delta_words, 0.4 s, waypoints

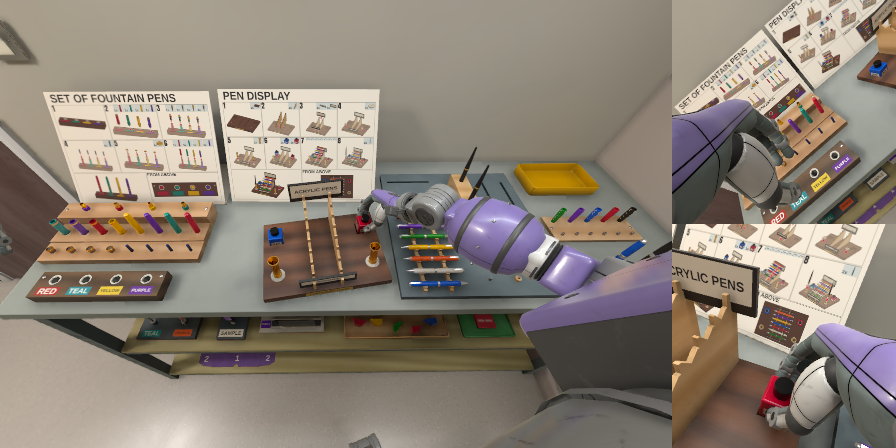R 76 539 462, -44 90 0, -18 -9 98, 30, tips 15 24 124, 23 69 125, 6 69 125, -10 43 56. L -501 323 206, 0 100 0, -16 0 -99, 28, tips 15 -25 124, 24 -68 125, 6 -68 125, -10 -40 66. Base. Head -21 50. Camera 590, 0 77 64, 100 0 0

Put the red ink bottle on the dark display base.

R left 3 down 6 away 2 tipnear 3 cw 1 tipright 4 close 15t502525492i499487497m500487495r500500500 L right 0 tipaway 0 close 1t500500500i500500499m500499500r500500500 B500500500 E500500
